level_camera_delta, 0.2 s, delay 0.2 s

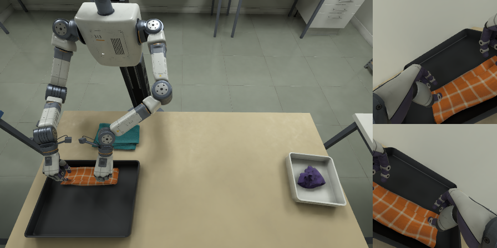R -565 921 287, 17 98 -11, -1 -11 -99, 12, tips 15 27 125, 16 66 126, 7 43 75, -10 41 66, -21 39 59. L -392 923 286, -17 98 -10, 1 10 99, 12, tips 15 -27 125, 15 -66 126, 6 -43 74, -10 -40 67, -21 -39 59. Base. Camera 992, 1 84 54, 100 -2 0

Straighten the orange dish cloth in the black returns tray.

R481536499493498500488t500507498i500493499m500500499r500500500l500500500 L478527503509498500506t500503500i500497500m500500500r500500500l500500500 B500500500
